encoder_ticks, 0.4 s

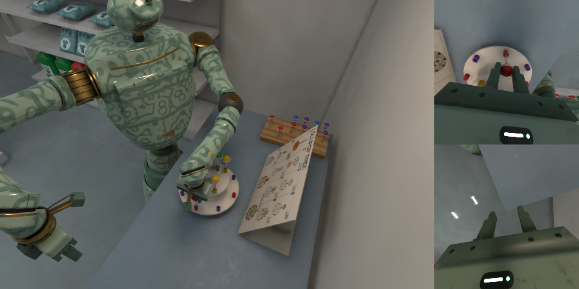R joints 125 58 -121 81 141 -107 119, 498 -428 304, 0 2 -100, 92 40 1, 45. L joints 80 -7 -86 58 117 -113 -138, 465 -64 125, -12 5 -99, -86 -50 8, 26. Torso joints 398. Base. Camera 856 -257 892, -54 39 -74, 58 81 1
3476,2711,669,2967,3655,829,3399,45,2957,1968,1068,2710,3383,759,482,26,398,0,0,2048

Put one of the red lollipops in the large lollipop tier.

3476,2710,669,2967,3655,829,3398,45,2954,1966,1067,2706,3378,762,478,41,398,0,0,2048
